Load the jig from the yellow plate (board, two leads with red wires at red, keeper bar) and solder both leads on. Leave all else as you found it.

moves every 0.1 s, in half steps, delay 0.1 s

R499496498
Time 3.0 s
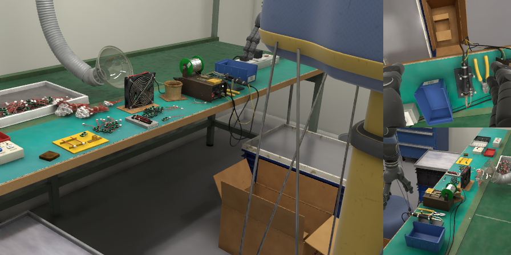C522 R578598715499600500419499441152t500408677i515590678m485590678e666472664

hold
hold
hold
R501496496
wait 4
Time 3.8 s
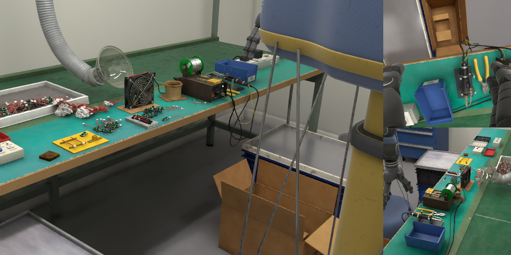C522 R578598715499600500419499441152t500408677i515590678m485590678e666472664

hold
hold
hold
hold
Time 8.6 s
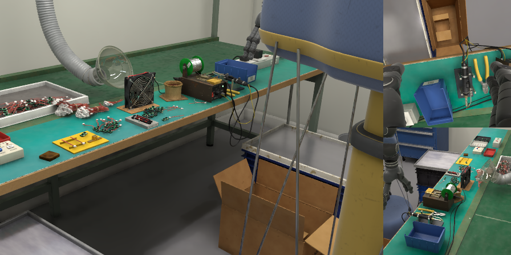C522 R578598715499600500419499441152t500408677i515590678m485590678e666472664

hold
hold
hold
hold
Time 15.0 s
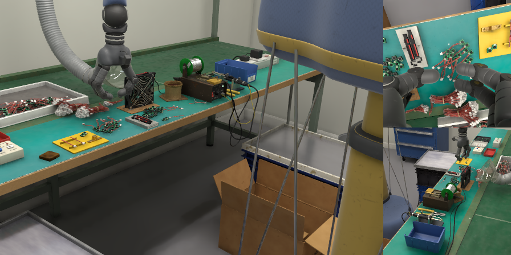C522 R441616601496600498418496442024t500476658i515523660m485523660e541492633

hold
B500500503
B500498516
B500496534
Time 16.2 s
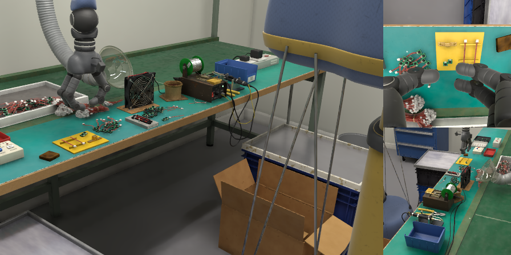C522 R425616575497600497430496429024t500476658i515523660m485523660e517492623

hold
hold
hold
hold
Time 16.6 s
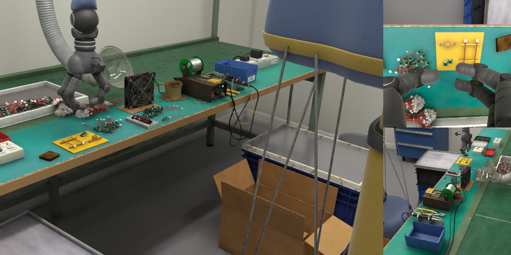C522 R424616575497600497430496429024t500476658i515523660m485523660e517492623

R498508500
R496522501
R492540501
R488552502500502500500
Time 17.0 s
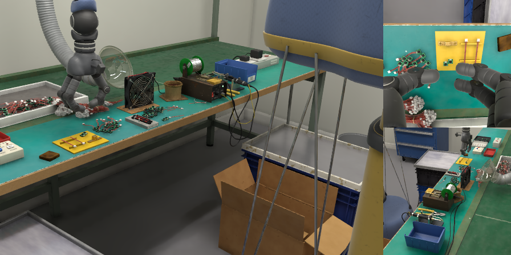C522 R424618575497600497430496429024t500476658i515523660m485523660e517493623

R488558502
R488556502
R490548502
R492538501
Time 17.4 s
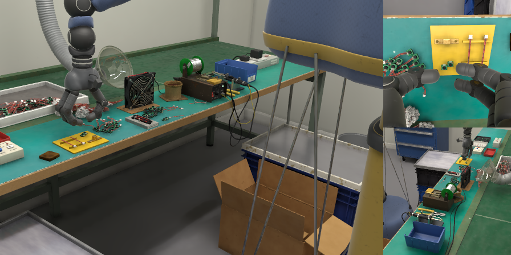C522 R422631576498600497429496430024t500476658i515523660m485523660e515501617

R498528498
R500518498
R500510498
R500506498
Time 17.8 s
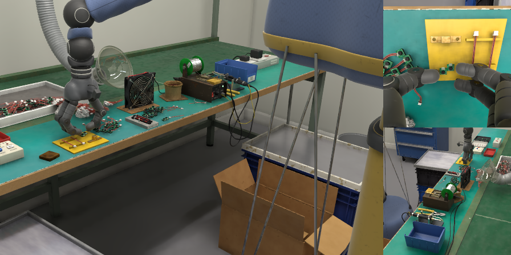C522 R420638576497600497429496430024t500476658i515523660m485523660e514506614

hold
hold
R501498496t500504500i500496500m500496500
Rt500505500i500495500m500495500e495498495
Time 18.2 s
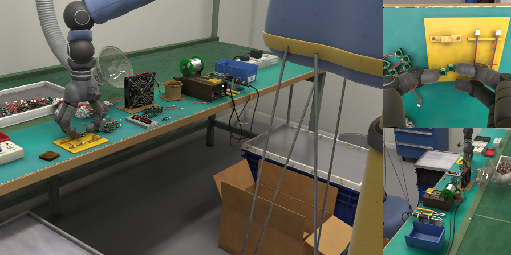C522 R420639576497600497429496430024t500476658i515523660m485523660e514506614

hold
Rt500498500i500500501m500495500
Ri500500499m500495500
Rm500495500
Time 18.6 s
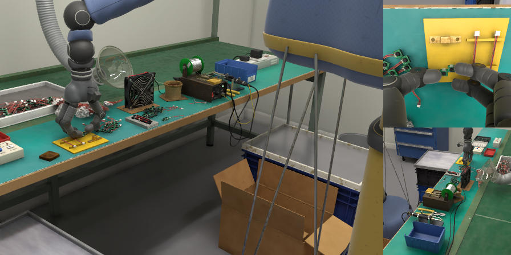C522 R420639576497600497429496430018t500479659i515521661m485518660e514506614

Rm500495500
Rm500495500
Rm500495500
Rm500495500
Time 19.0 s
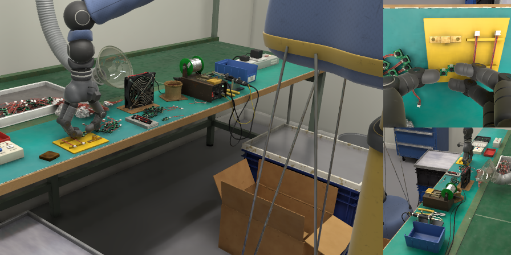C522 R420639576497600497429496430017t500477659i515521660m485512660e514506614

Rt500503500i500499500m500500499
Rt500504499i500498500m500500499
Rt500506500i500496500m500498500
Rt500501500i500499500m500500501
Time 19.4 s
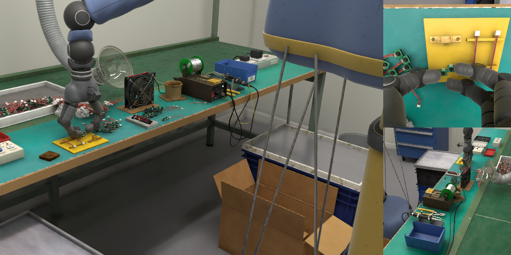C522 R420639576497600497429496430013t500479659i515520660m485509659e514506614

Rt500502499i500497499m500499500
Ri500497498
Rt500504498i500496498m500498499
hold
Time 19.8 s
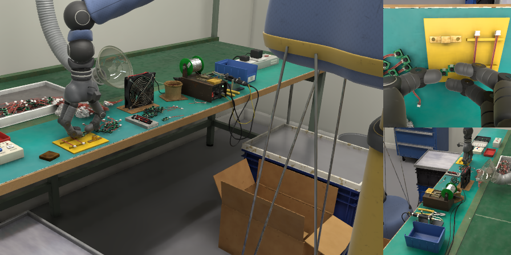C522 R420639576497600497429496430012t500479659i515521661m485508660e514506614

hold
Rt500503499
hold
hold
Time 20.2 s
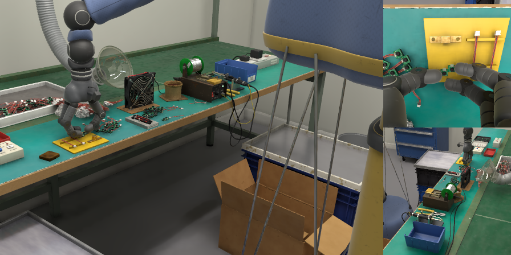C522 R420639576497600497429496430011t500480659i515521661m485506659e514506614

R502494498
R502490500
R505480505
R512470512
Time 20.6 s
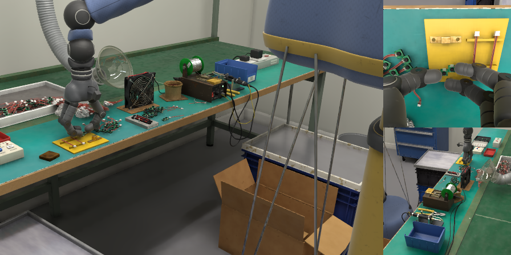C522 R421638576497600497429496430011t500480659i515521661m485506659e514505615

R527464528
R543464544
R556472558500498500500e547478563
R564484569e553482565
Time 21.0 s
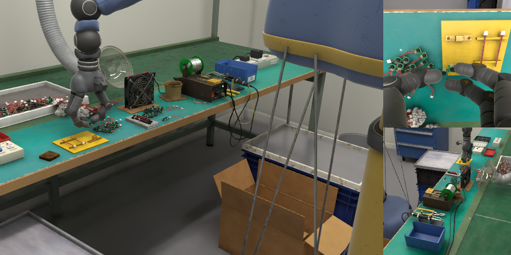C522 R426631582497600497429496430011t500480659i515521661m485506659e520501623

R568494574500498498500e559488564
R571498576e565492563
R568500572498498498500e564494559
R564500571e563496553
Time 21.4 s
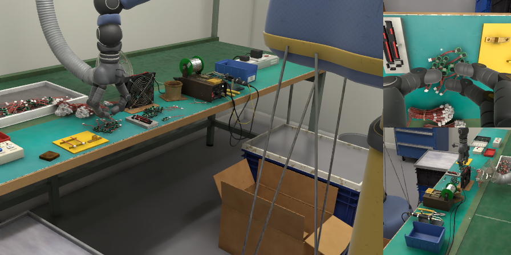C522 R440630598497600497430496429011t500480659i515521661m485506659e533497638

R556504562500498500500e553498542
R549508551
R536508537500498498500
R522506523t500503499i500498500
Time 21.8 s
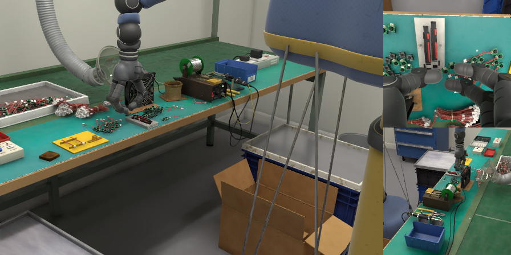C522 R452631612496600497431495428008t500481658i515519660m485506659e545496648

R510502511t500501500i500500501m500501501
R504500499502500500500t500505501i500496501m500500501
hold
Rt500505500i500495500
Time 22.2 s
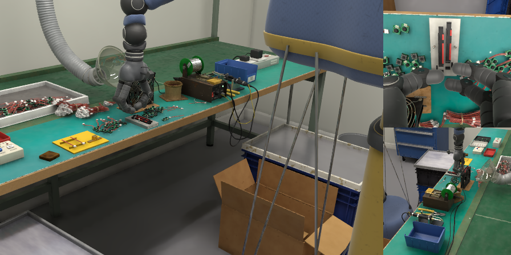C522 R455632615497600496431495427005t500484658i515517660m485507660e548496650

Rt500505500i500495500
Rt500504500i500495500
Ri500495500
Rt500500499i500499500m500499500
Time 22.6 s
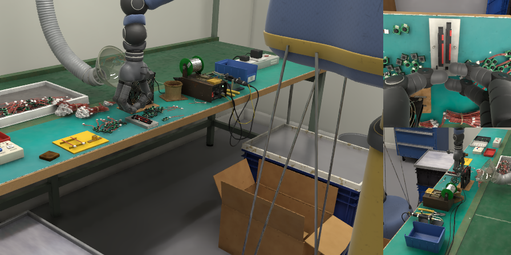C522 R455632615497600497431496427000t500491659i515510660m485506660e548496650

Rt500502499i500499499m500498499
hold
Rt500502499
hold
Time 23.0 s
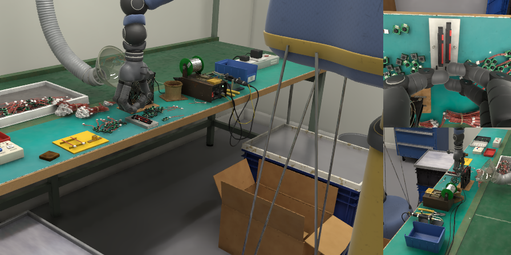C522 R455632615497600497431496427000t500492658i515508659m485506660e548496650

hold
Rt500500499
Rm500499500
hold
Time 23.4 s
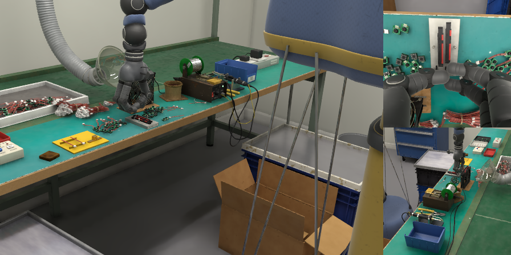C522 R455632615497600497431496427000t500492658i515508659m485506660e548496650

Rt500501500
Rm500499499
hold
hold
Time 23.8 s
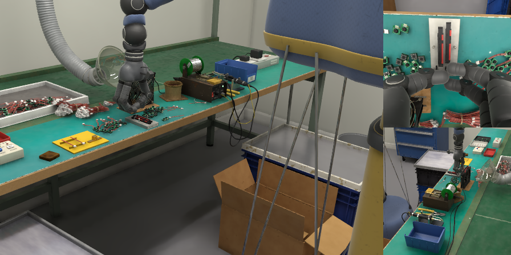C522 R455632615497600497431496427000t500492658i515508659m485506660e548496650

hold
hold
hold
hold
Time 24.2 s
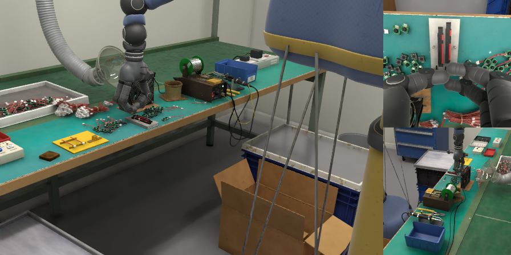C522 R455632615497600497431496427000t500492658i515508659m485506659e548496650

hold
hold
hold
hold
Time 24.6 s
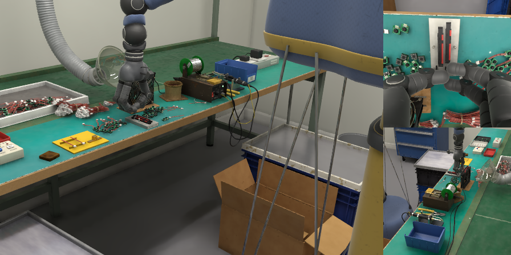C522 R455632615497600497431496427000t500492658i515508659m485506659e548496650

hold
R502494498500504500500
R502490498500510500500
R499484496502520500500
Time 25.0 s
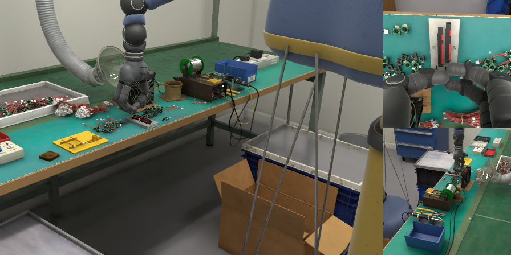C522 R455632615497600497431496428000t500492658i515508659m485506659e548496650

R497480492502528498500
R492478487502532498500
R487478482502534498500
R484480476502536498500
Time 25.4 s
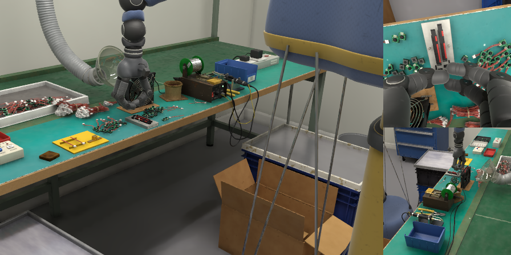C522 R455629615497600498420497439000t500492658i515508659m485506659e548497650

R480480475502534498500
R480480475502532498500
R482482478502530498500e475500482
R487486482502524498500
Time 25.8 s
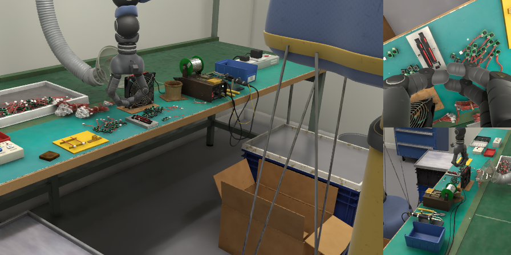C522 R450625610499600499407499464000t500492658i515508659m485506659e544498647

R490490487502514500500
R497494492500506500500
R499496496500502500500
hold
